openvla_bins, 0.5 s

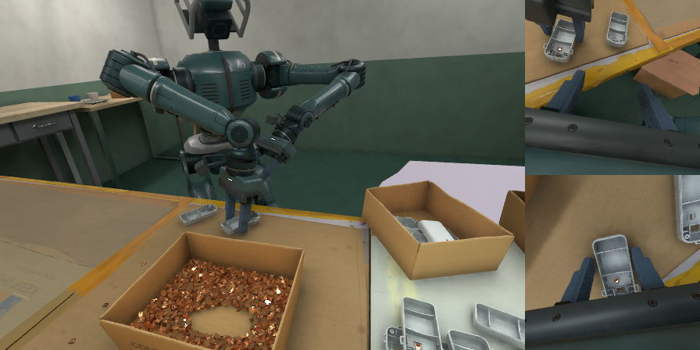R -61 109 595, -10 95 29, -58 -30 76, 50. L -25 -4 707, -62 77 -14, -57 -32 76, 70. Camera 362, -7 -91 -42

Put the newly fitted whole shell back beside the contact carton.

128 127 128 124 125 134 23 128 128 128 128 128 128 163
